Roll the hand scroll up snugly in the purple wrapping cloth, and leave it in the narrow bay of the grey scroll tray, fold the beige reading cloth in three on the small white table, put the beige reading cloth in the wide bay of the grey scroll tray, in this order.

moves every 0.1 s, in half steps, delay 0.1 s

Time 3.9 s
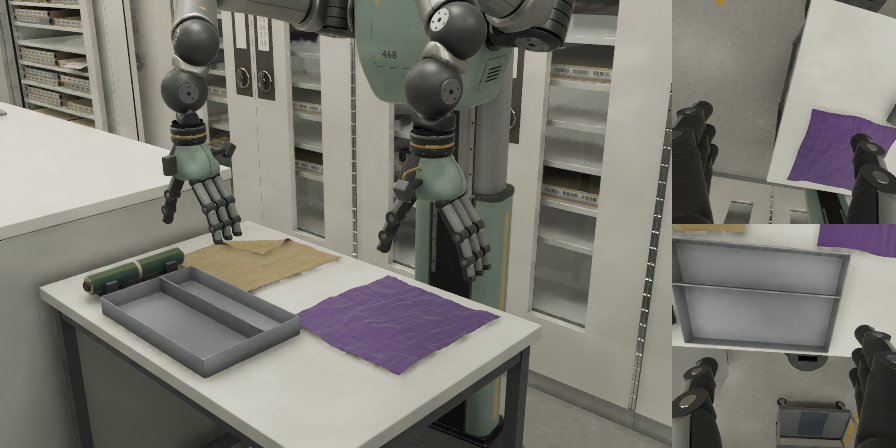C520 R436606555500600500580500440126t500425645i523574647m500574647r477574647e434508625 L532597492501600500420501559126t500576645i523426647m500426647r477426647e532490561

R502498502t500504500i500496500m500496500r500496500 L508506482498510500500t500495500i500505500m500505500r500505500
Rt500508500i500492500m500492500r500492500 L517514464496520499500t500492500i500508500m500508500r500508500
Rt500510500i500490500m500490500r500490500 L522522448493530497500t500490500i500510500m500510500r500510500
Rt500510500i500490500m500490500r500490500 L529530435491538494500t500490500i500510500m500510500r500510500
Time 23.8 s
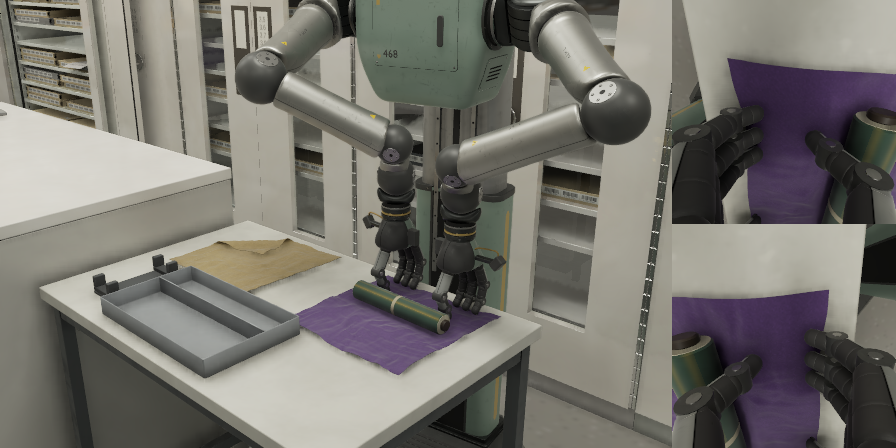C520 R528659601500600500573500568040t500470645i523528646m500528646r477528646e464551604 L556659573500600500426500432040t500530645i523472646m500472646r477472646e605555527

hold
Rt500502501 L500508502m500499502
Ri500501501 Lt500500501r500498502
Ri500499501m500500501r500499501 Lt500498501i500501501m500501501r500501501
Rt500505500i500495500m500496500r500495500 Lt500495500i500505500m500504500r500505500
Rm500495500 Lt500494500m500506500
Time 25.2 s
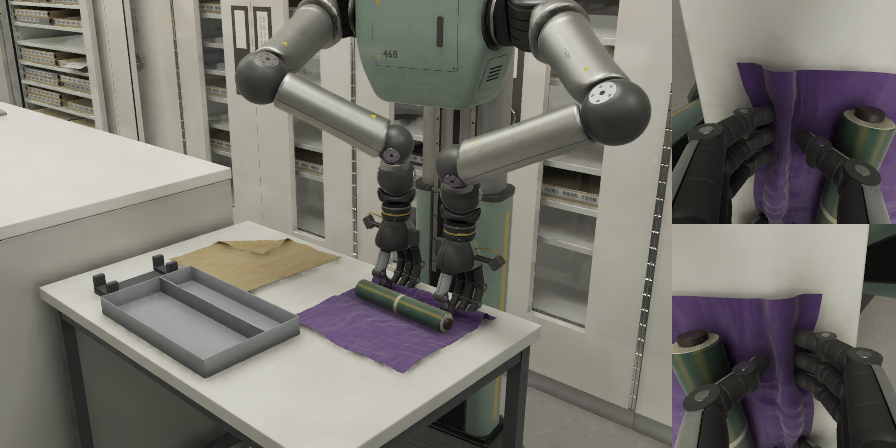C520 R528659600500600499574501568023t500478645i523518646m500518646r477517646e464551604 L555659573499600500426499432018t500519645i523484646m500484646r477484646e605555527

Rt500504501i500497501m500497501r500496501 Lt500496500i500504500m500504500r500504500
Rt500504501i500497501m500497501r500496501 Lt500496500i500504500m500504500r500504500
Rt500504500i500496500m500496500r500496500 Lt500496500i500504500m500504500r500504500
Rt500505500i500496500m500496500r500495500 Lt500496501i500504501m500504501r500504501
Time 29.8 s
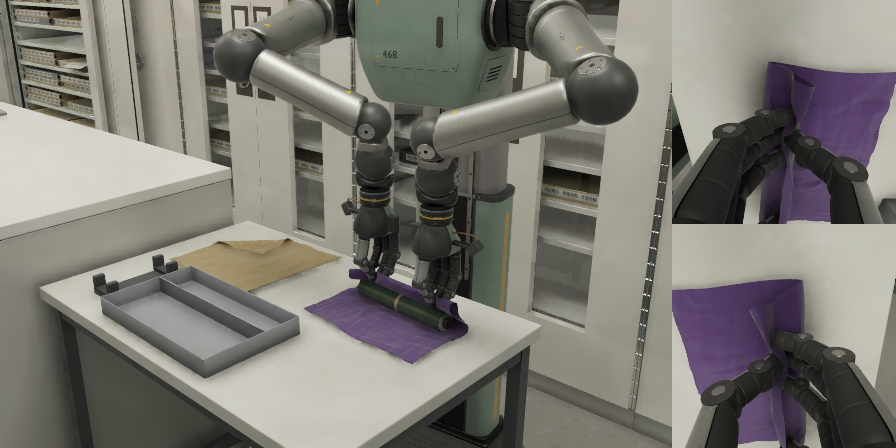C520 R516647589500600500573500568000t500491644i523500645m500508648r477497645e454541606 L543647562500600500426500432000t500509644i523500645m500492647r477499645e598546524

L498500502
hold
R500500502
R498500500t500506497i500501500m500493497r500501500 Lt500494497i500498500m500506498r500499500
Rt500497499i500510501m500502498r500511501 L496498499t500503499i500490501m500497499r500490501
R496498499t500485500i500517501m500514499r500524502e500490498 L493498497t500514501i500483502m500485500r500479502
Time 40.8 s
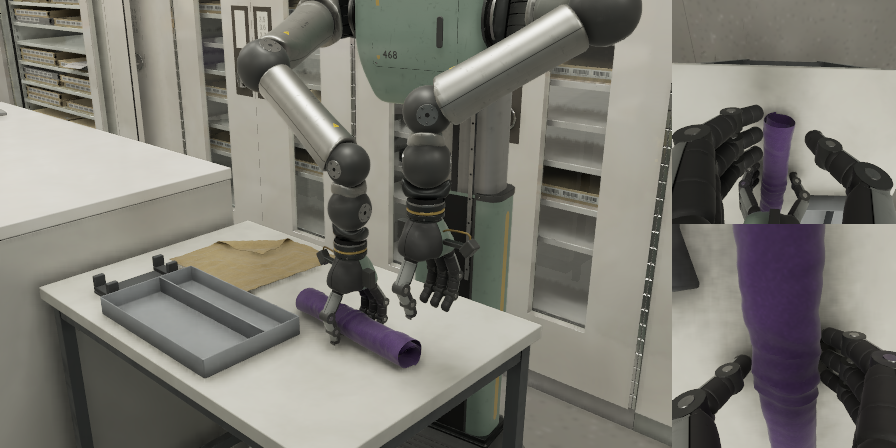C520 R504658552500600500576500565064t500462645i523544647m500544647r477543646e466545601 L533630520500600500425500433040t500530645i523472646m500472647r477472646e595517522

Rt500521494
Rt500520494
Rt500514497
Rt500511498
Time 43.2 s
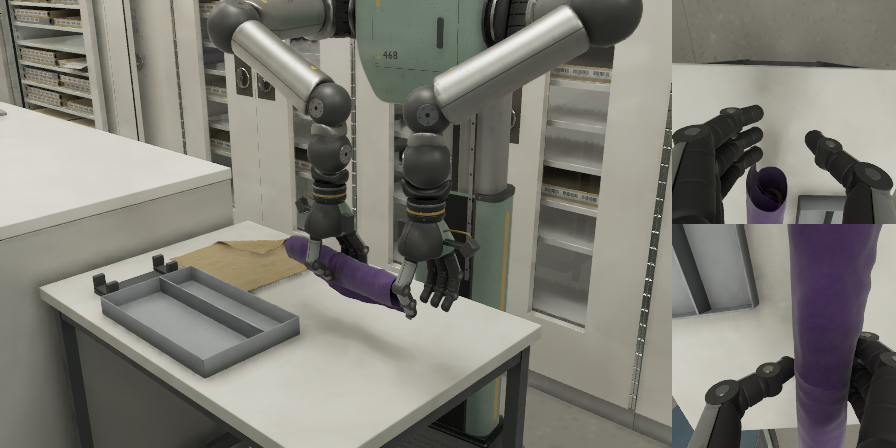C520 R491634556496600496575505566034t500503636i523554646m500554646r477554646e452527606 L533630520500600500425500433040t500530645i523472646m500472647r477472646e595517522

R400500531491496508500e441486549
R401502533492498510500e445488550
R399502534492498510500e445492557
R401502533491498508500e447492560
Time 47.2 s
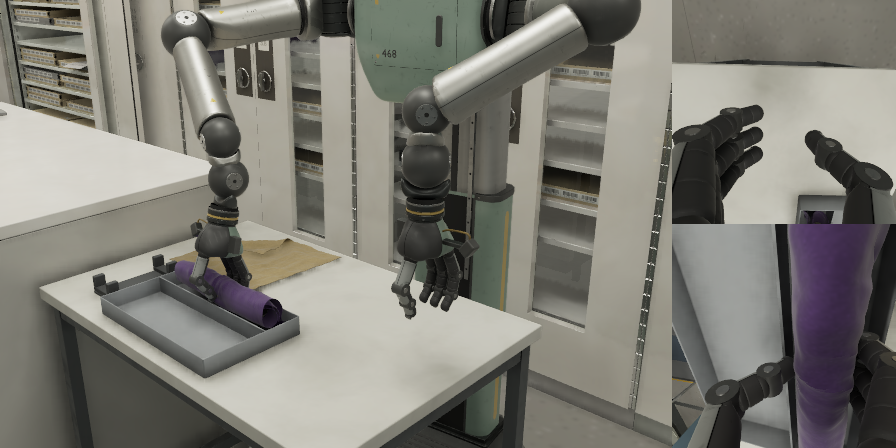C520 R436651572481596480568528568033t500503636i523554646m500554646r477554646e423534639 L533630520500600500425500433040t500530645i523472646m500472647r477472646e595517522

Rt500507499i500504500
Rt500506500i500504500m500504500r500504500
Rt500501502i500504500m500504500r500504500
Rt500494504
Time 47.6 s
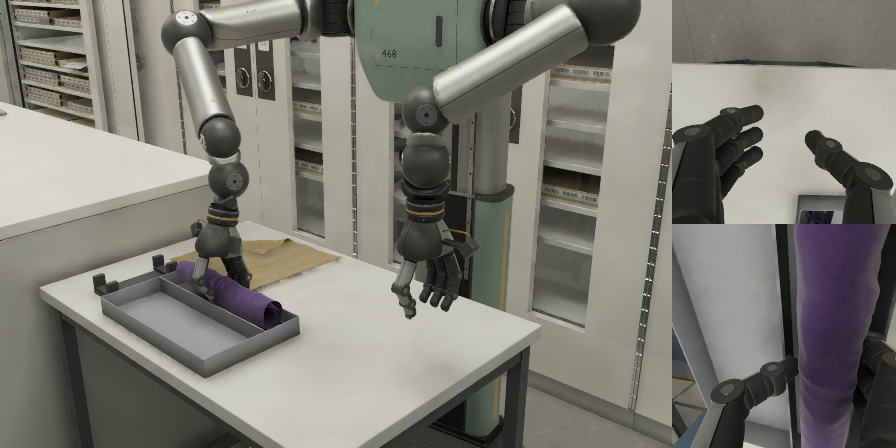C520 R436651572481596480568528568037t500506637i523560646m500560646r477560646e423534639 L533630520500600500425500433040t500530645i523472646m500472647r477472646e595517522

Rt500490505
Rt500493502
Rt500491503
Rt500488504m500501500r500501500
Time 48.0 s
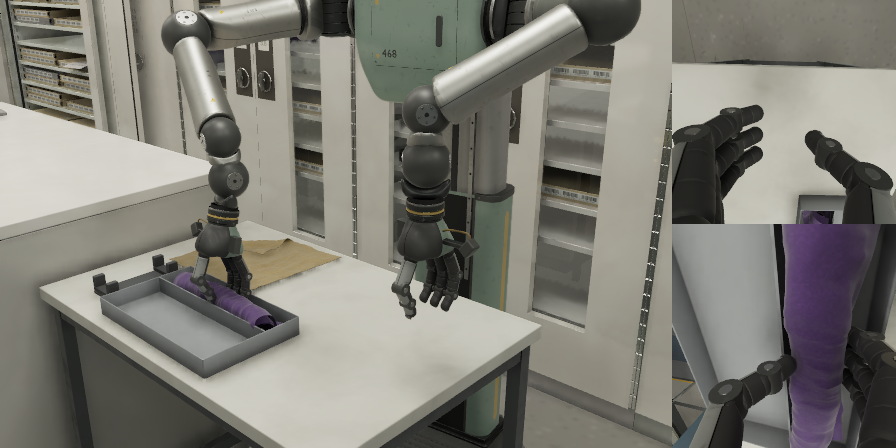C520 R436651572481596480568528568042t500502639i523562647m500562647r477562647e423534639 L533630520500600500425500433040t500530645i523472646m500472647r477472646e595517522

Rt500486505i500501500r500502500
Rt500484506i500502500m500503500r500503500
Rt500486506i500504500m500504500r500504500
Rt500489505i500505499m500506499r500506499
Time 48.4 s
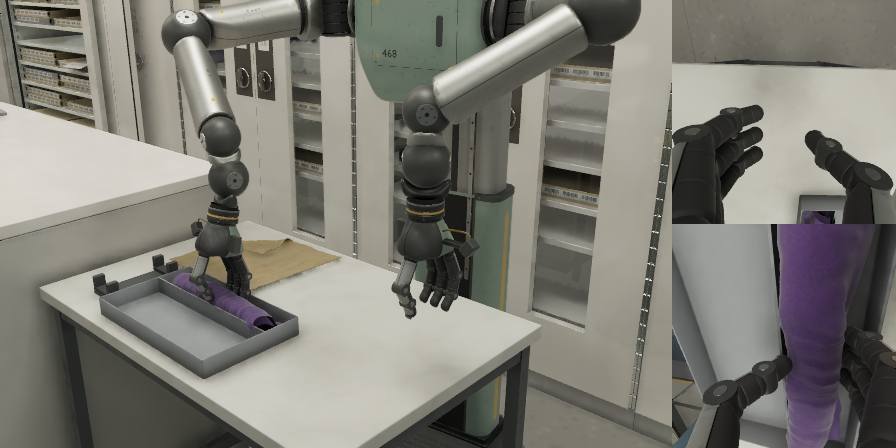C520 R436650572481596480568528568047t500497640i523561647m500561647r477561647e423534639 L533630520500600500425500433040t500530645i523472646m500472647r477472646e595517522

Rt500506498i500500499m500500499r500500499
R504496507t500481501i500497500m500497500r500497500 L492498510
R508484511t500481501i500493500m500493500r500493500 L479498527500498500500
R511470514i500491500m500491500r500491500 L462500545500496500500
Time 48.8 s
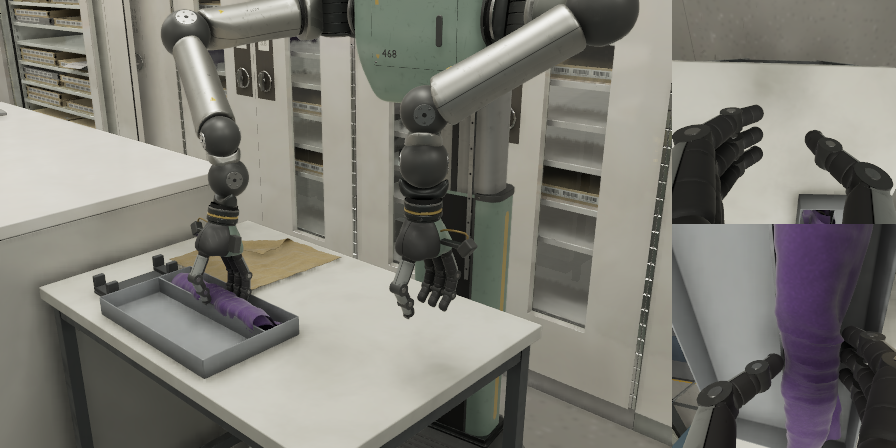C520 R436650573481596480568527568058t500486644i523562647m500562647r477562647e423533639 L532630521500600500426500433040t500530645i523472646m500472647r477472646e594517522

R514460518i500489500m500489500r500489500 L449500560500496500500
R516452519i500488500m500489500r500488500 L443500567500496500500
R518446517i500488500m500489500r500488500 L441502570500494502500
R513448524502500500500i500488500m500488500r500488500 L443502567500494502500
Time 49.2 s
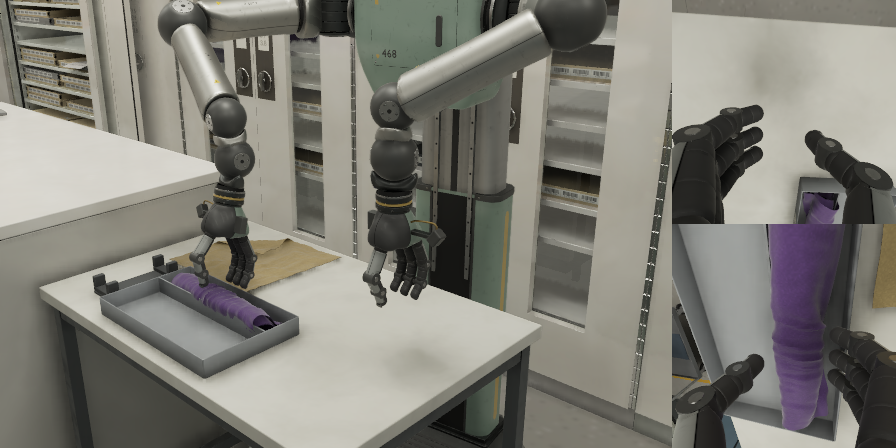C520 R439641576481596480568528567061t500471645i523549647m500550647r477549647e421529642 L520631534500600500428500431040t500530645i523472646m500472647r477472646e584519523

R507452535504498497500i500488500m500488500r500488500e490464522 L443502567500494500500
R497464546505496497500i500488500m500488500r500488500e487472535 L441500568500494500500e425506520
R485484556507494494500i500488500m500488500r500488500e483488546 L441500568500494500500
R477498558509494492500t500502500i500499500m500499500r500499500e484496548 L441500568500494500500
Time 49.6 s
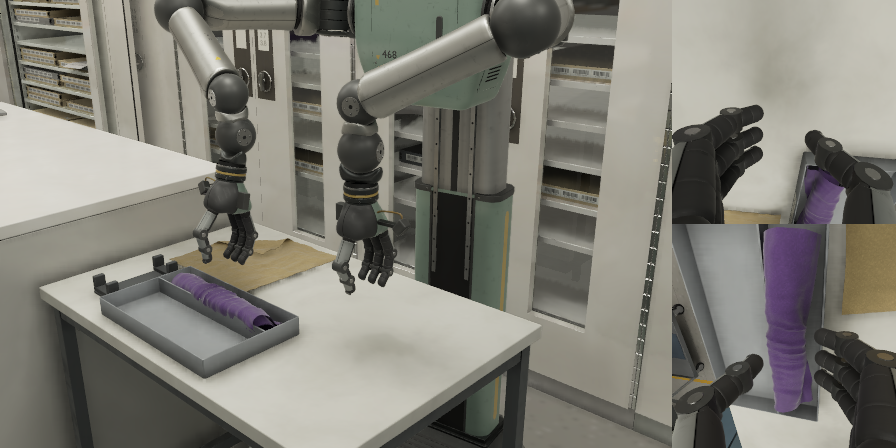C520 R440632584483597482567525570048t500471645i523535647m500536647r477536647e419522648 L507631549500600500431500427040t500530645i523472646m500472647r477472646e569521526

R476502560509494492500t500508498i500498499m500498499r500498499e484498552 L441502568500494500500
R477500558507494494500t500499500i500498500m500498500r500498500 L442502565
R480500559509494494500t500498500i500495500m500495500r500495500e488510558 L443502567500496502500
R479500557509494492500e490518557 L445502567500494502500
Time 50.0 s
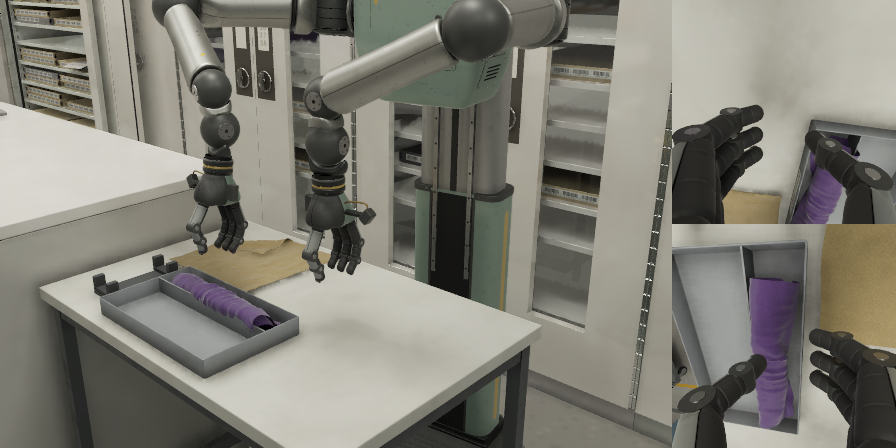C520 R434633597489599487565517574041t500473644i523531646m500532646r477532646e415521660 L494632563501600500434500425040t500530645i523472646m500472647r477472646e553523533

R478500560509494492500t500503500i500499500m500499500r500499500 L444502565500494500500
R477498558509494494500t500499500i500499500m500498500r500499500 L442500565500494500500
R479500557509494494500r500499500 L447502566500494500500
R479500556509494494500e497514554 L446502564500494502500
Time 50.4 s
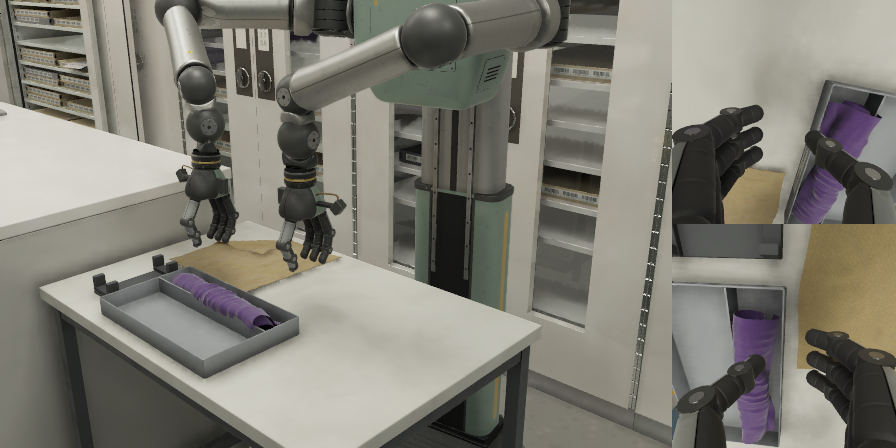C520 R429633610495600493562508578039t500472645i523529646m500529647r477529646e413523674 L481633578501600500438500422040t500530645i523472646m500472647r477472646e538527543

R479500556507494494500e501520551 L444502565500494502500
R482500549507496494500e502508536 L451502559
R489498535505498497500 L463500547500496500500
R494498520504498499500 L477498527
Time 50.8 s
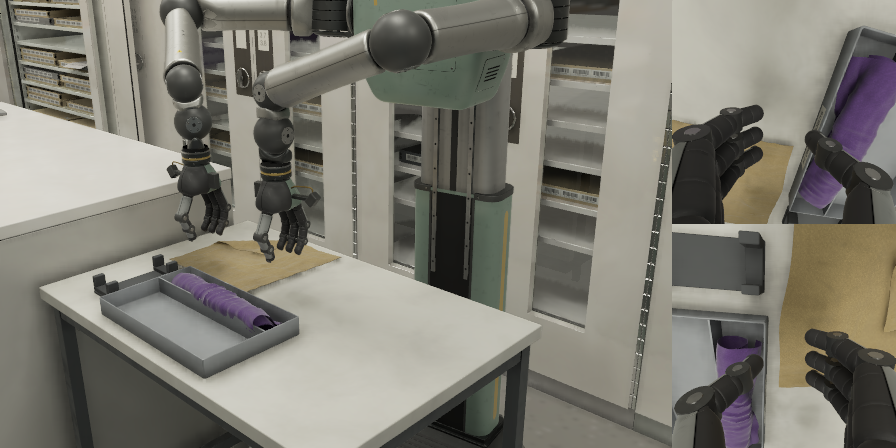C520 R424633622500600499560501580040t500471645i523528646m500528647r477528646e414525685 L469633591501600500440500420040t500530645i523472646m500472647r477472646e527530555

L492500512
R504498499500500500500
L504498499
hold
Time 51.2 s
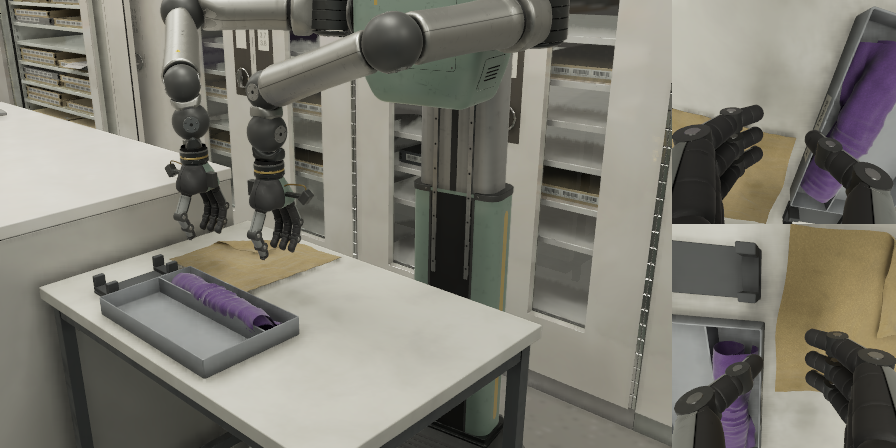C520 R424634623500600500559500581040t500471645i523528646m500528647r477528646e414525686 L467634594501600500441500419040t500530645i523472646m500472647r477472646e524531559

hold
hold
L504498499
hold
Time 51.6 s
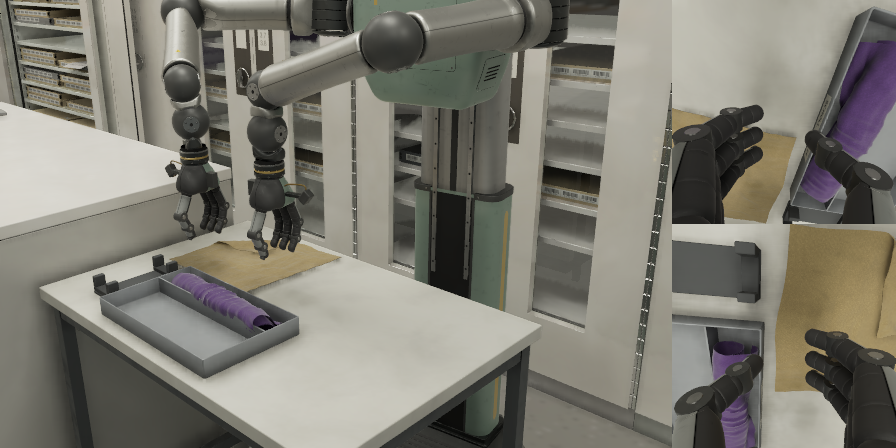C520 R424634623500600499559500581040t500471645i523528646m500528647r477528646e414525687 L467633594501600500441500419040t500530645i523472646m500472647r477472646e524531559

hold
hold
B500500499
B497498489
B492493472
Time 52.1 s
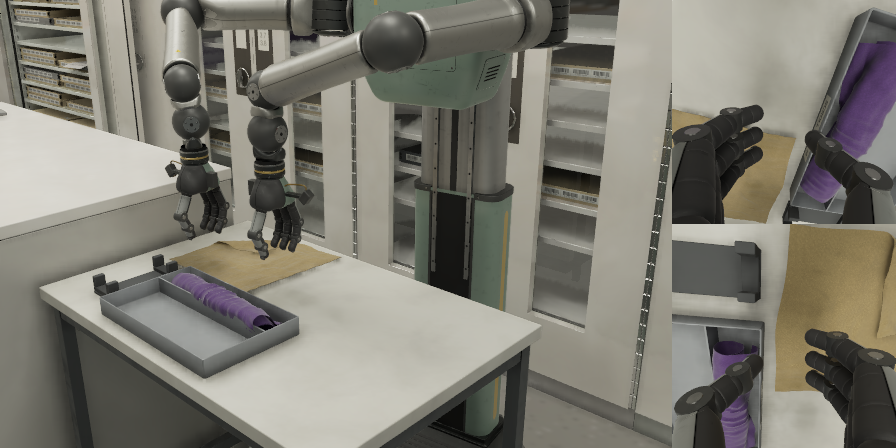C520 R424634623500600500559500581040t500471645i523528646m500528647r477528646e414525687 L467633594501600500441500419040t500530645i523472646m500472647r477472646e524531559

B487490456
B485488450
B486489455
B491493470
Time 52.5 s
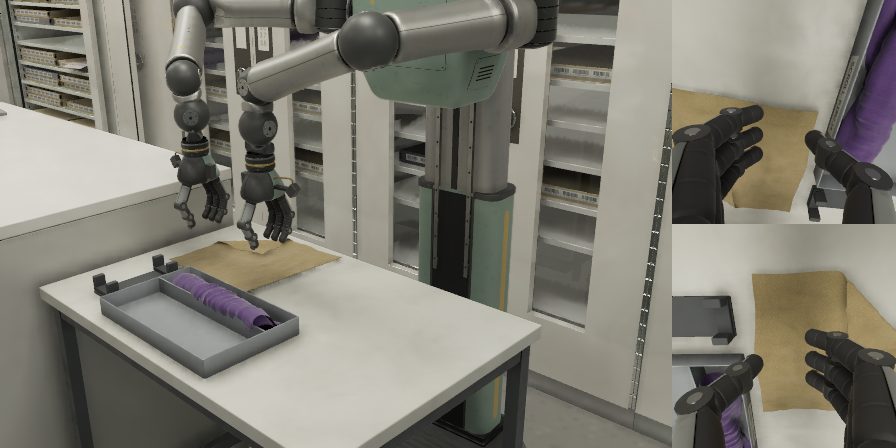C520 R421634645500600500568500573040t500471645i523528646m500528647r477528646e418525710 L460634611501600500432500426040t500530645i523472646m500472647r477472646e512531570

hold
R505496485
hold
hold
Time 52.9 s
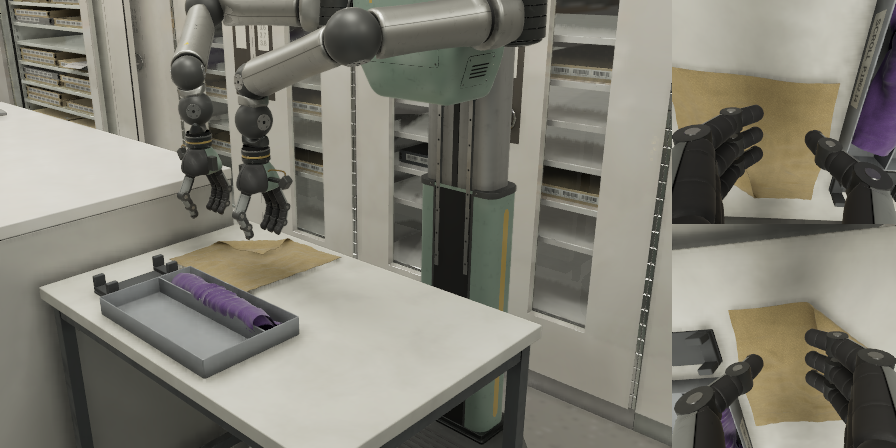C520 R420633656500600499572500570040t500471645i523528646m500528647r477528646e421525719 L458633619501600500429500430040t500530645i523472646m500472647r477472646e508531575

hold
hold
hold
hold
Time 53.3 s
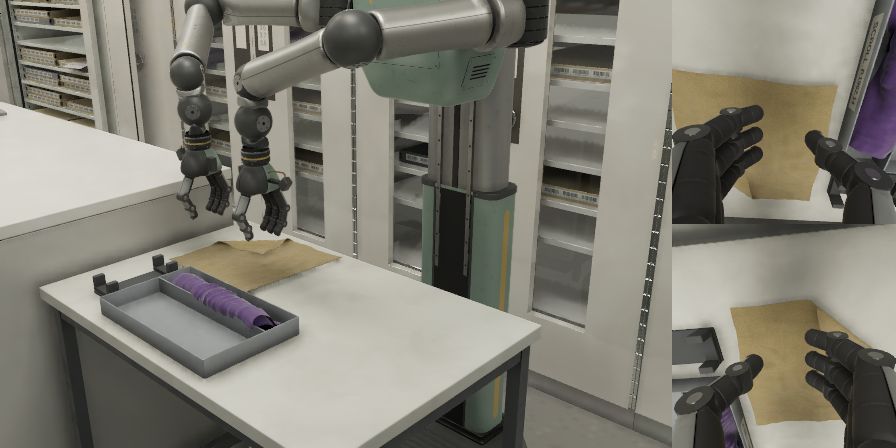C520 R420633656500600499572500570040t500471645i523528646m500528647r477528646e421525720 L457633619501600500429500430040t500530645i523472646m500472647r477472646e508531575

hold
hold
R505516502 L503518503
R507538506 L504538505
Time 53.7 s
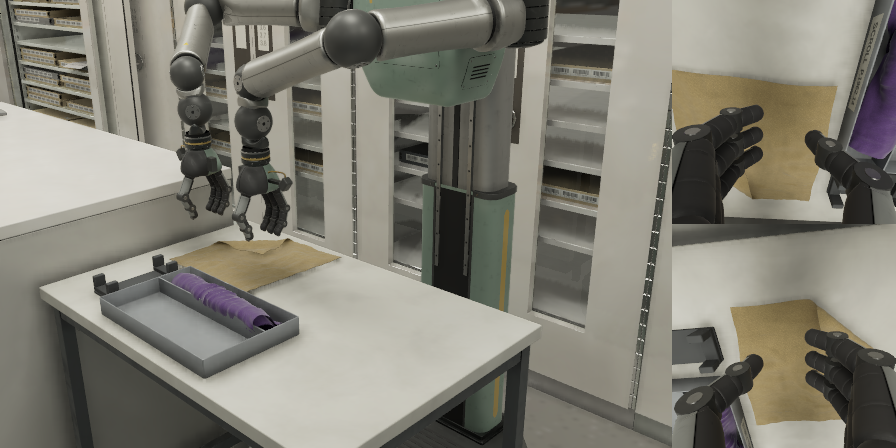C520 R420633655500600500572500570040t500471645i523528646m500528647r477528646e421525719 L457634618501600500429500430040t500530645i523472646m500472647r477472646e508531575

R507556506500502500500 L506556504500502500500
R506564504 L505566502
R510566504 L504566500501502502500
R510560503 L504560500e505556513
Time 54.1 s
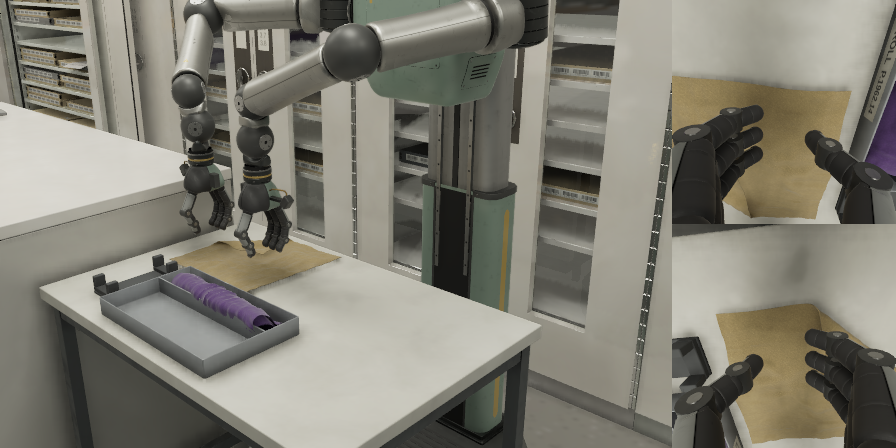C520 R421645656500600500572500569040t500471645i523528646m500528647r477528646e420530716 L458645619501600500428501431040t500530645i523472646m500472647r477472646e508538578

R506546504501502502500 L505548502e505550513
R503536503 L505538502e503534514
R504528499 L503528501e503524512
R503522501 L502520499e502524510
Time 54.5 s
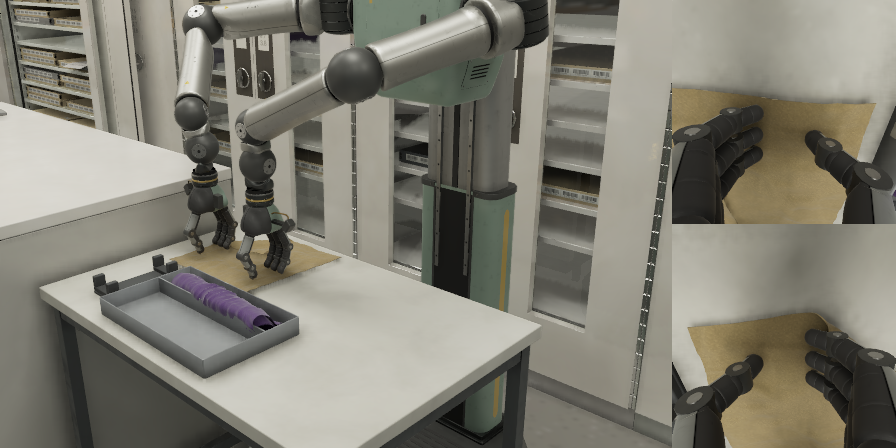C520 R422656657500600500573500568040t500471645i523528646m500528647r477528646e420535713 L458657620500600500428501431040t500530645i523472646m500472647r477472646e509548580

R503510501 L504512499
R503508501
Rt500499501
Li500499501
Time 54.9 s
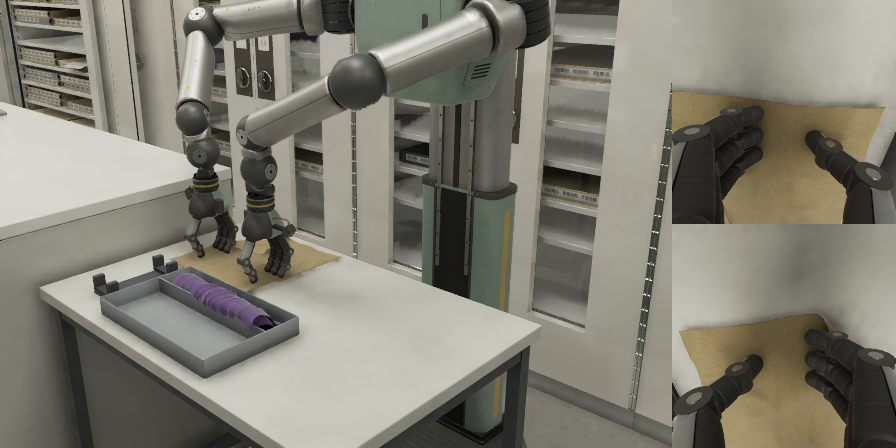C520 R422658657500600500573500568039t500471644i523528646m500528646r477528646e420537712 L458659620500600501427500431040t500530645i523472646m500472646r477472646e509550581

Rt500500501i500499501m500499501r500499501 Lt500498500i500500501m500501500r500501500
Rt500504501i500496501m500496501r500496501 Lt500495500i500504501m500505500r500504500
hold
Rt500505500i500495500m500495500r500495500 Lt500495500r500504500
Rt500505500i500495500m500495500r500495500 Lt500495500i500504500m500504500r500504500
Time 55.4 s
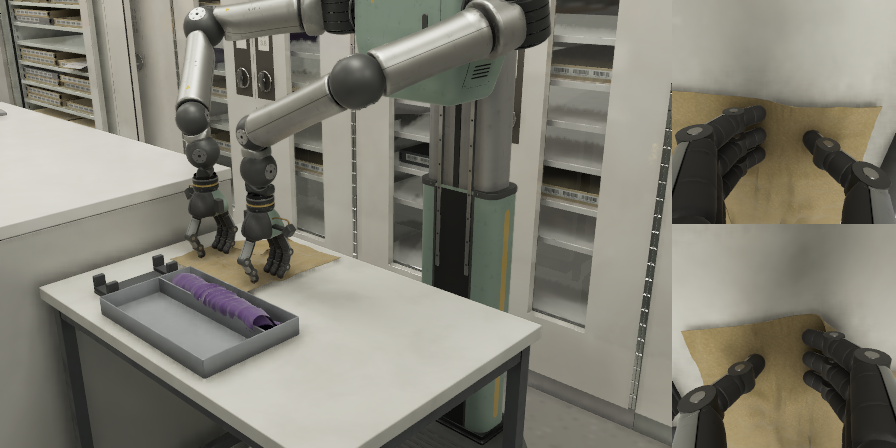C520 R422658656500600500573500568035t500473645i523525647m500525647r477525647e420537712 L458659620500600501427500431034t500527645i523475646m500476646r477476646e509550581

Rt500505500i500495500m500495500r500495500 Lt500495500i500504500m500504500r500504500
Rt500505500i500495500m500495500r500495500 Lm500504500r500504500
Rt500505500i500495500m500495500r500495500 Lt500496500i500504500m500504500r500504500
Rt500505500i500495500m500495500r500495500 Lt500496501i500503501m500504501r500504501
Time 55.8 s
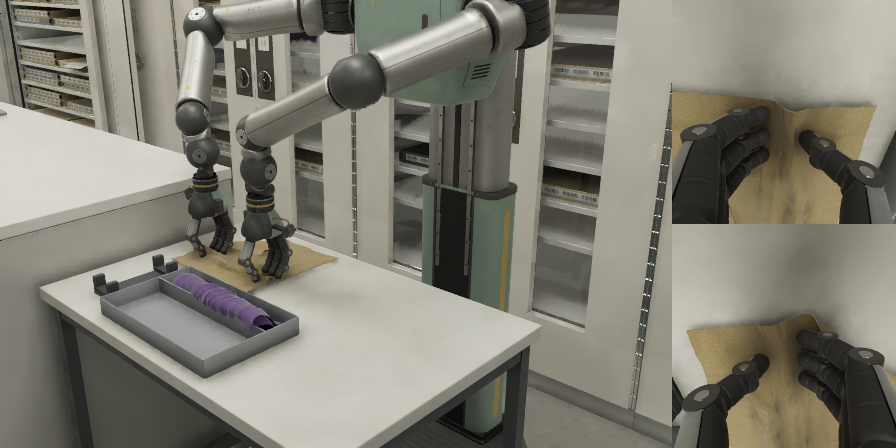C520 R422658656499600500573501568025t500477645i523520646m500520646r477520646e420537712 L458659620500600500428500431026t500523645i523479646m500480646r477480646e509550581

Rt500505500i500496500m500496500r500495500 Li500503501m500504501r500504501
Rt500504500i500496500m500496500r500496500 Lt500496500i500503500m500504500r500504500
Rt500504500i500496500m500496500r500496500 Lt500495500i500504500m500505500r500505500
Rt500504500i500496500m500496500r500496500 Lt500495500i500504500m500505500r500505500
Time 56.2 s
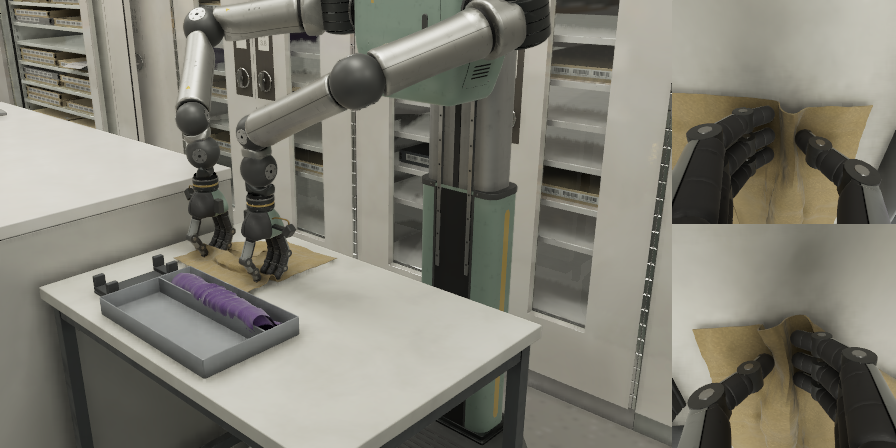C520 R422658656499600499573501568015t500482644i523515646m500515646r477515646e420537712 L458659620500600500427500431018t500520645i523482646m500484646r477484647e509550580

Ri500496501m500496501r500496501 Lt500495500r500505500
Rt500503501i500497501m500496501r500496501 Lt500496500i500503501m500504500r500505500
Rt500503501i500496501m500496501r500496501 Lt500496500i500503501m500504500r500505500
Rt500503500i500496500m500496500r500496500 Lt500496500i500503500m500504500r500505500
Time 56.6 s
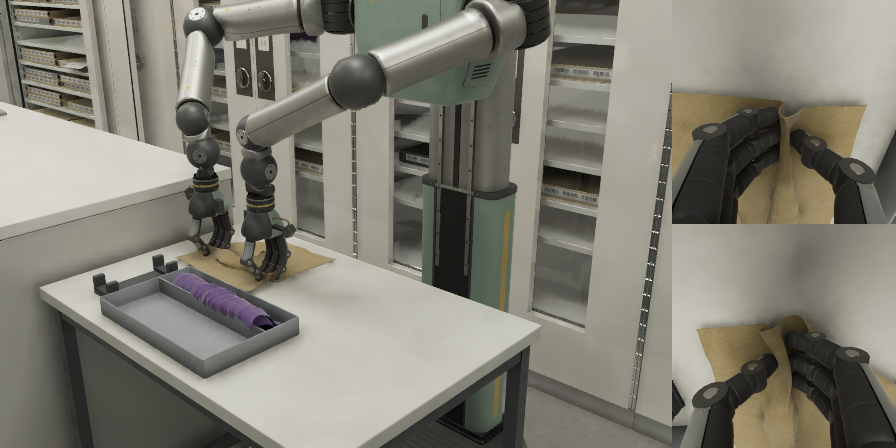C520 R422658656499600500573501568006t500486644i523510646m500509646r477510646e420537712 L458659620500600500427500431008t500514644i523487646m500489646r477490646e509550580

Rt500504500i500495500m500495500r500495500 Li500504500m500504500r500505500
Rt500504500i500495500m500495500r500495500 Lt500501500m500500501r500505500
Rt500499500r500496500 Li500503501r500505500
Rt500499500i500496500m500501500r500495500 Li500503501r500505500
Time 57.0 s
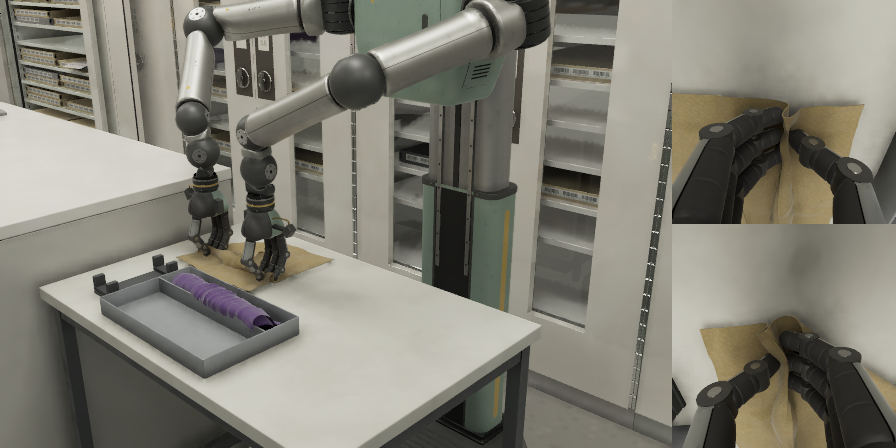C520 R422658656499600499573501568001t500488645i523504646m500506647r477505647e420537712 L458659620500600501427500431006t500513645i523491646m500490647r477495647e509550581

Rt500502500i500500499m500498500r500499500 Li500504501
Rt500506498i500499499m500497499r500499499 Li500504500m500499500
Rt500509497i500498498m500496498r500498498 Li500504500
Rt500509497m500495498 Lt500501500i500504500
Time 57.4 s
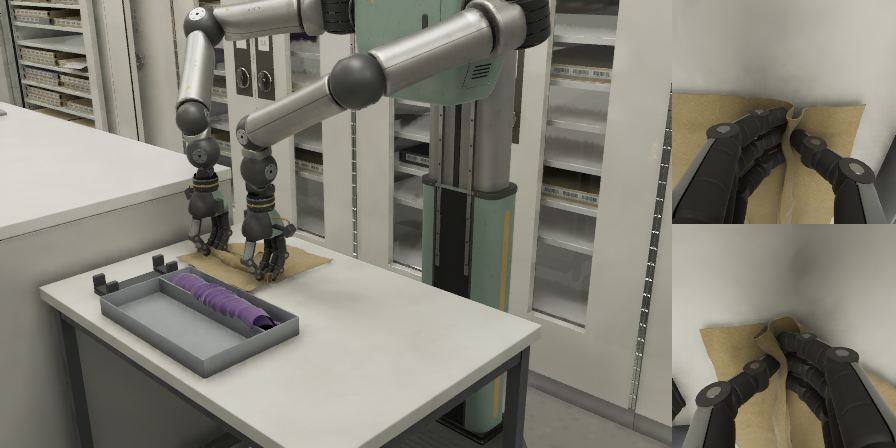C520 R422658656499600499573501568001t500488644i523503646m500506646r477502646e420537712 L458659620500600501427500431006t500515644i523495646m500491646r477498647e509550581

Ri500498499 Li500504500
Lt500499500i500499500m500501500
Lt500495499i500500499m500502500r500503499
Lt500492498i500501499m500504499r500504498
Lt500493497
L503506497t500494498
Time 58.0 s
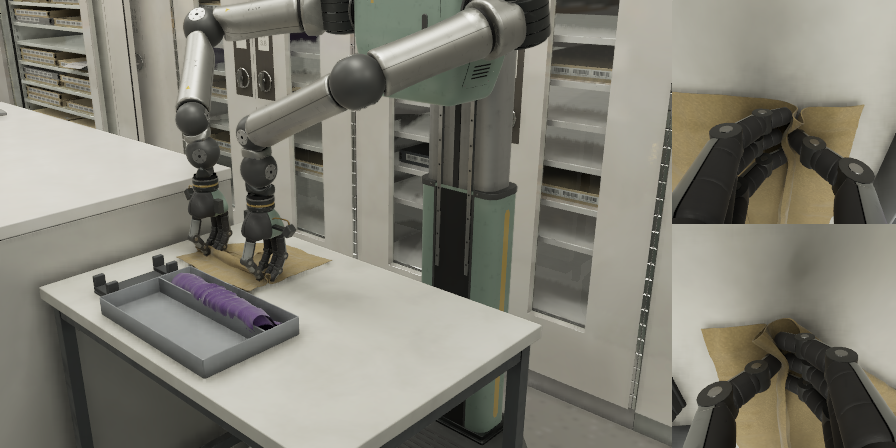C520 R422658656499600499573501568000t500489644i523501644m500506646r477502645e420537712 L458659620500600501427500431004t500512644i523498645m500491646r477500646e509550580

R504500505 L503498497t500494498r500503499
R504490505 L503490497i500501500
R504480505 L504480499
R505472502 L507470502i500501500m500504499r500504499
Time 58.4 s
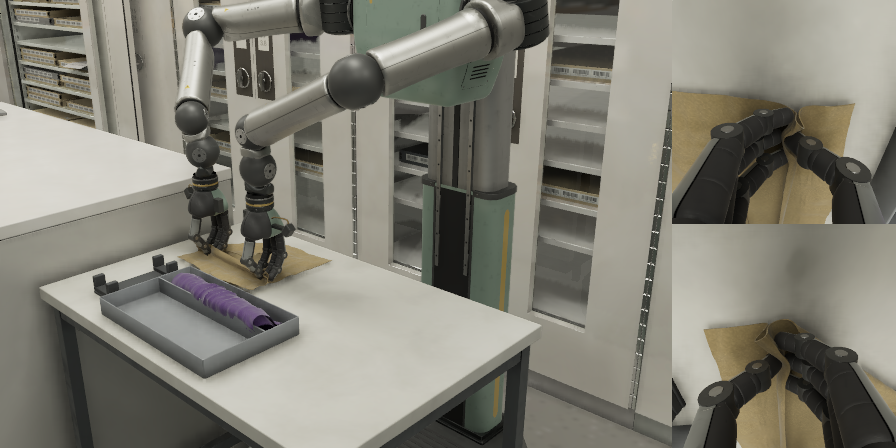C520 R422657657500600500573500568000t500489644i523501644m500507647r477502645e420536712 L458658620500600501428500431001t500510643i523499645m500491646r477501646e509550580

R506468504500500500500 L510468503i500501500
R507470506 L510474503
R503482503 L504484500t500496498m500505498
hold
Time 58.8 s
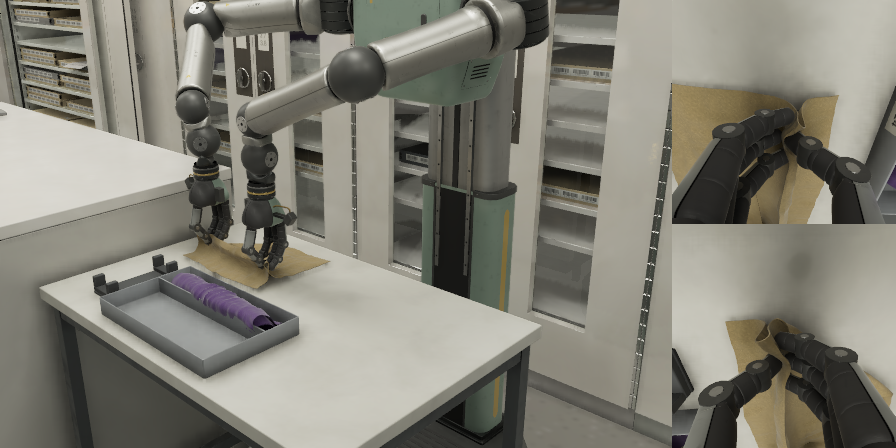C520 R423651657500600500573500569000t500490644i523501644m500507647r477502645e420534715 L459652620500600500427500431001t500510643i523500645m500491647r477501646e509547578

hold
R503500501
hold
R506488504 L508488503
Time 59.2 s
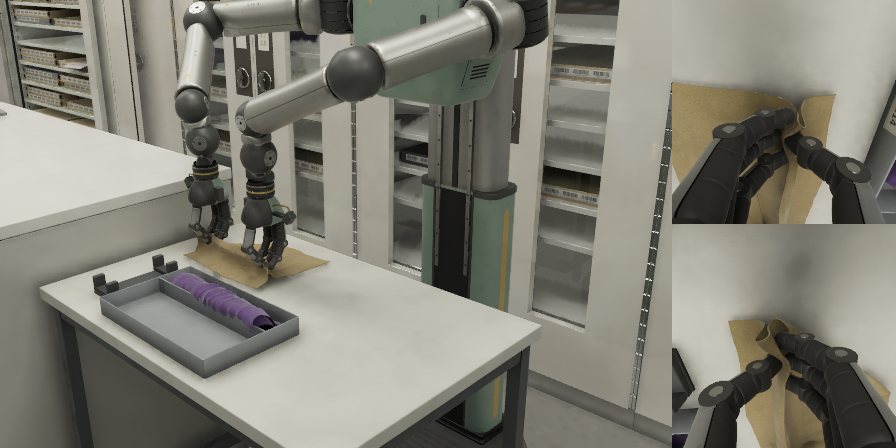C520 R423651657500600500573500569000t500490644i523501644m500507647r477502645e420533715 L459652620500600501427500431000t500510643i523500645m500492646r477502646e509546578

R510470509 L512470508
R517452515 L518452512
R525438520 L525438520
R533430528 L533430528
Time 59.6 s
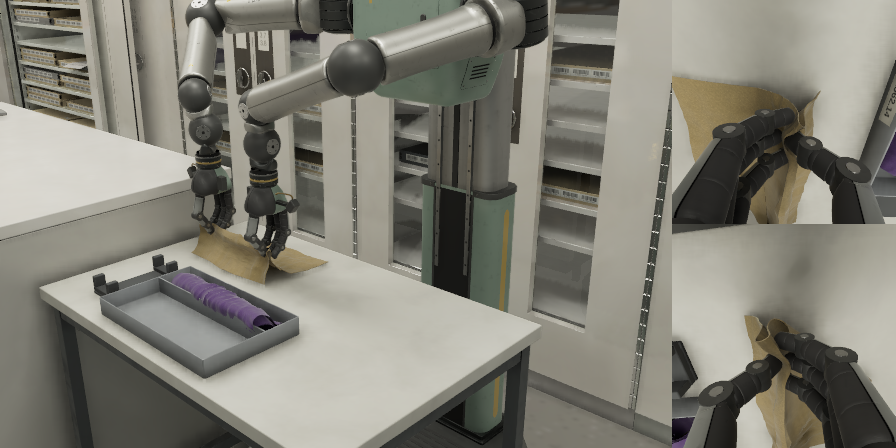C520 R425644660500600500573500568000t500490644i523501644m500507647r477502645e421531720 L461644623500600500427500431000t500510643i523500645m500492646r477502646e509543576

R537426535 L537428533e492440497
R541426538 L541426538e489422504
R544426541 L544424541e490422508
R543426537 L543426539
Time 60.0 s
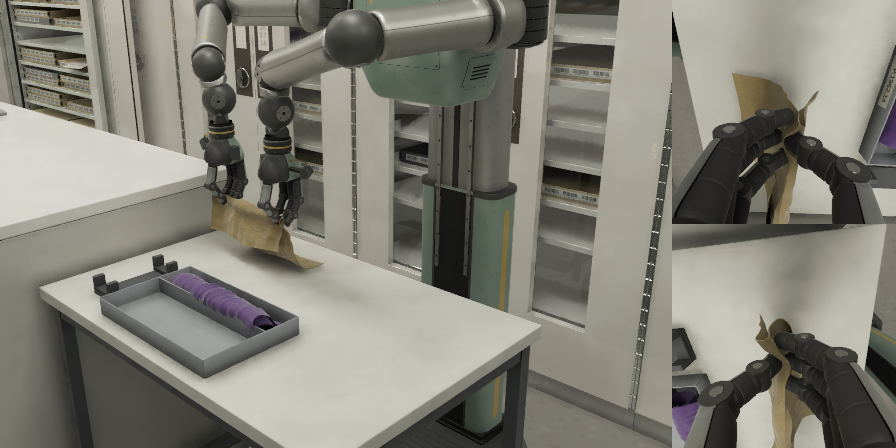C520 R433628667500600500573501568000t500490644i523501644m500507647r477501645e425527732 L469628630500600500428500431000t500510643i523500645m500492646r477502646e508531574

R537428533 L539428534i500501500e498426512
R529432523 L531432524e500414517
R519436514 L519436514e504430511
R506460504 L506460504
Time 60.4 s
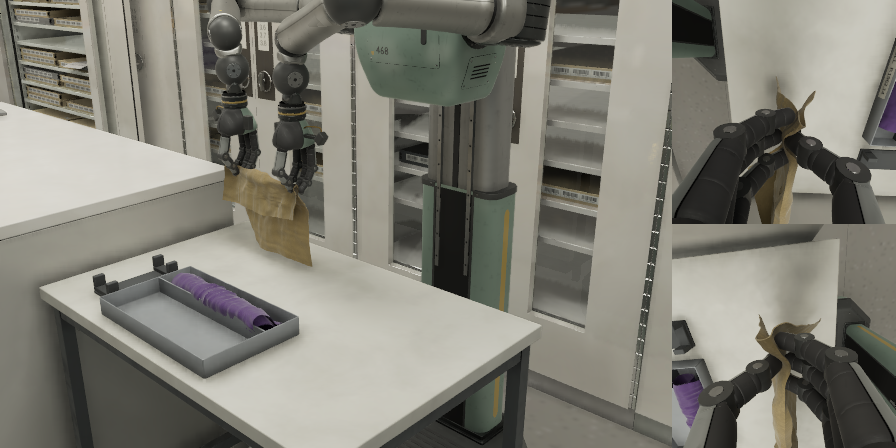C520 R440613674500600499573501569000t500490644i523501644m500507647r477501645e430524742 L476613637500600500428500431000t500510643i523501645m500492646r477502646e508514576

R494498491 L494498491
R482528481 L484528481
R471542471 L473542470
R464544463e476494451 L463544461
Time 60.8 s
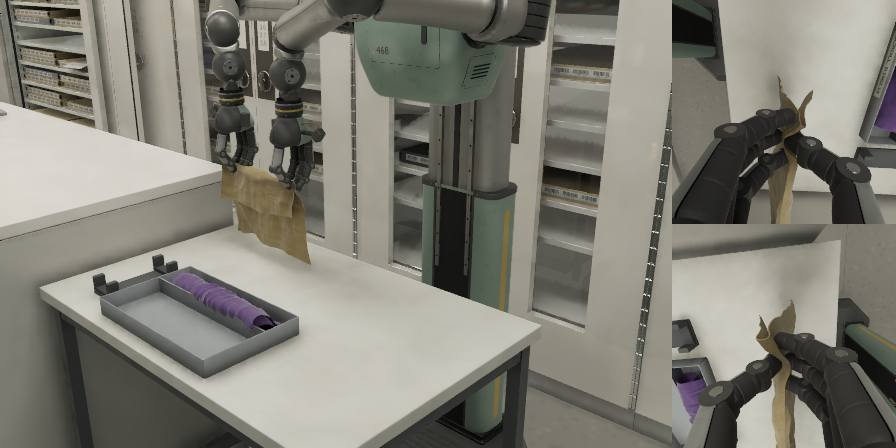C520 R437614671500600500573500568000t500490644i523501644m500507647r477501645e430523741 L474614634500600500428500431000t500510643i523501645m500492646r477502646e508511576

R454542454 L454542454
R450540449 L450542449e498536494
R450544451 L452546448
R451550453 L455552451
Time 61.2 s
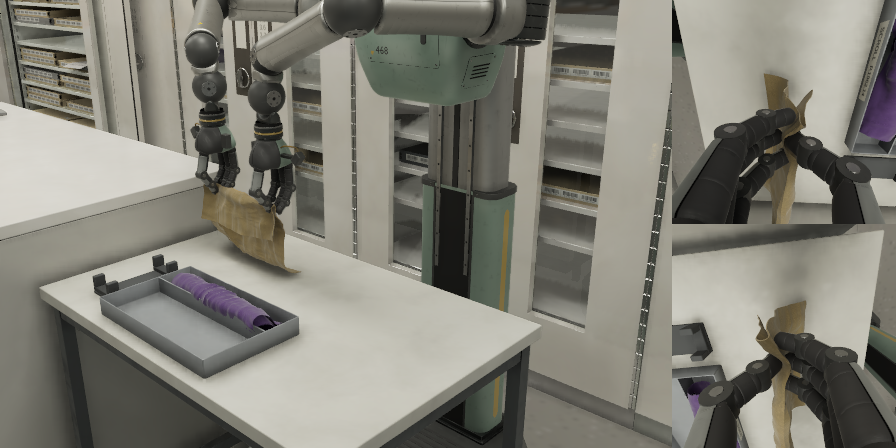C520 R427623661500600500573499569000t500490644i523501644m500507647r477501645e424522729 L463624624501600500428501431000t500510643i523501645m500492646r477502646e508518575

R454554456 L456554455
R457550457 L456552455
R457544457 L456546455
R461532462 L462532457
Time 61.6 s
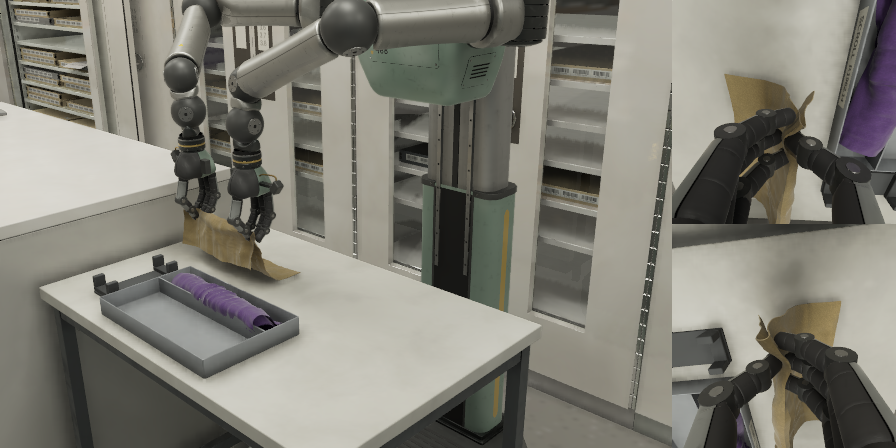C520 R416635651500600500573499569000t500490644i523501644m500507647r477501645e420525716 L452635614501600500428501431000t500510643i523501645m500492646r477502646e507526578

R468518468 L466518464e494528517
R478506477 L480508478e499528509
L494502491e498514507
R500498500 Le496506506
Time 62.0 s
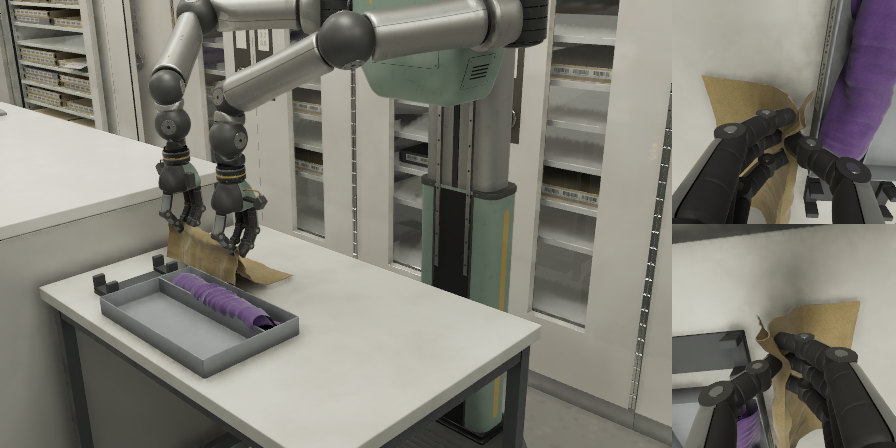C520 R409639645500600500573500569000t500490644i523501644m500507647r477501645e418528707 L445639608500600501428501431000t500510643i523501645m500492646r477502646e506532580

hold
hold
hold
L503498497
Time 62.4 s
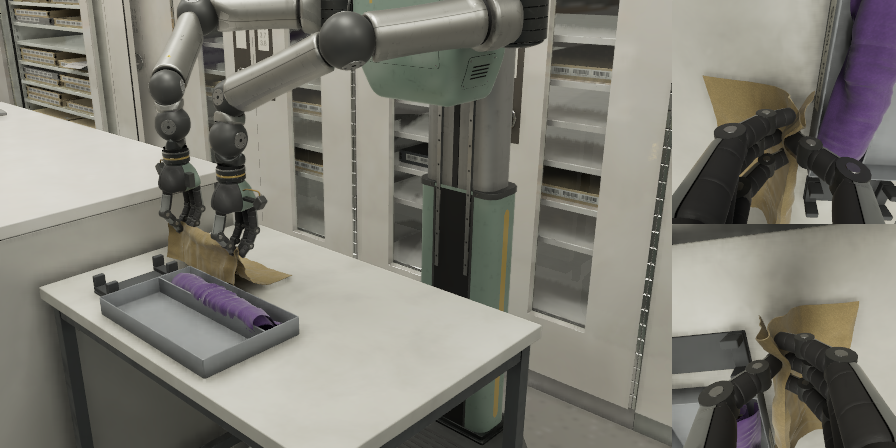C520 R409639645500600500573500569000t500490644i523501644m500507647r477501645e418528707 L445639608500600500427500431000t500510643i523501645m500492646r477502646e506532580

hold
L504498500
R513504510 L514504507
R523512519 L522514517
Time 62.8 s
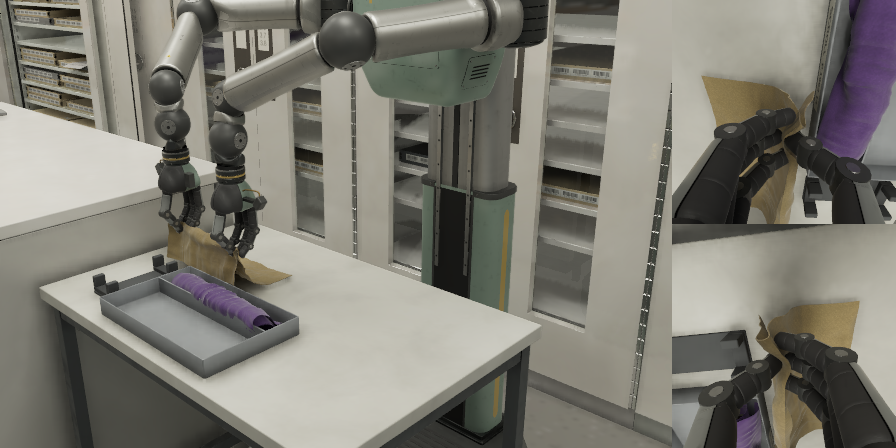C520 R410639645500600500573500569000t500490644i523501644m500507647r477501645e418528707 L446640608500600500428500431000t500510643i523501645m500492646r477502646e506532580

R527520526e502508510 L529522525
R531524529e502508510 L532524526
R533528528 L532528526
R530528527 L531528524
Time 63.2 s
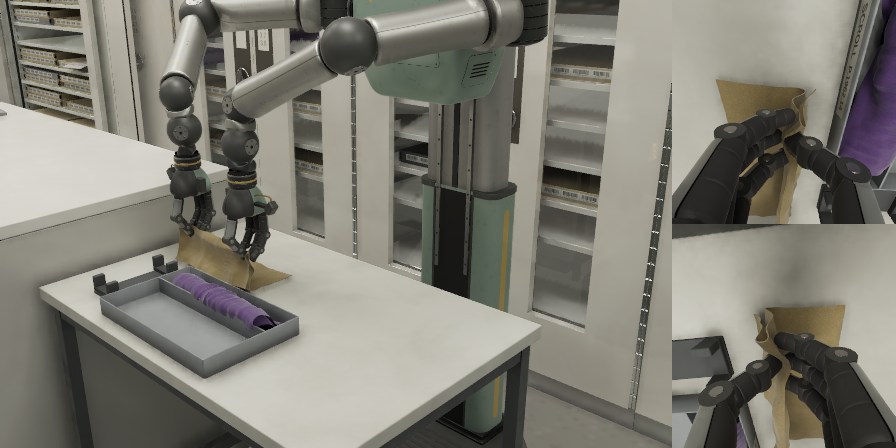C520 R415644650500600500573500569000t500490644i523501644m500507647r477501645e419529710 L451645613500600500427500431000t500510643i523501645m500492646r477502646e506534580

R527526524 L529526523
R530528527 L531528524
R530528527 L531528524
R530526527 L529528525e507538502
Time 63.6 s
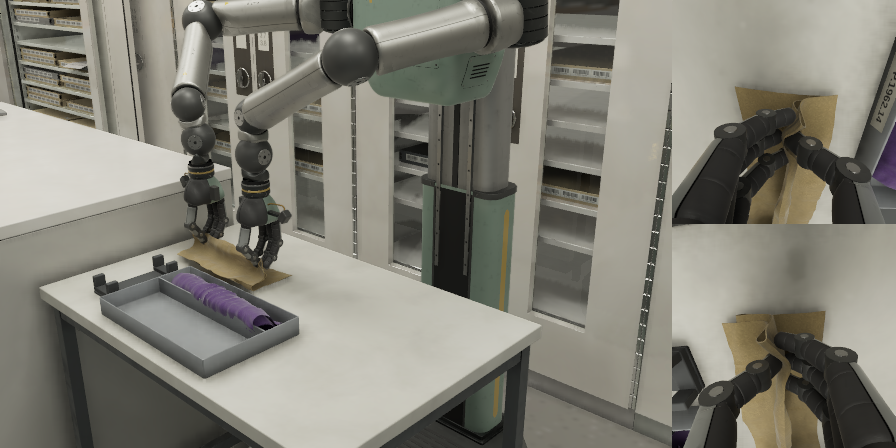C520 R421651656500600500573500569000t500490644i523501644m500507647r477501645e420533714 L457651619500600500427500431000t500510643i523501645m500492646r477502646e507539580

R527524524 L527524524e509548501
R523520519 L524522518e511544500
R515512511 L517514510e505528502
Le503512501
